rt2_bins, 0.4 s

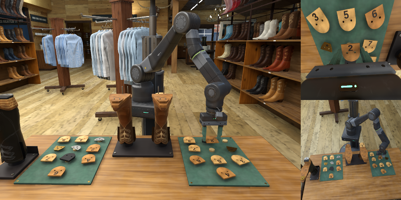R 382 451 777, 0 0 -100, 32 -95 0, 57. Base. Camera 1266 435 1209, -92 -29 -28, -30 95 -1

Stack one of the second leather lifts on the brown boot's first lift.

0 126 96 193 128 128 126 150 128 128 128
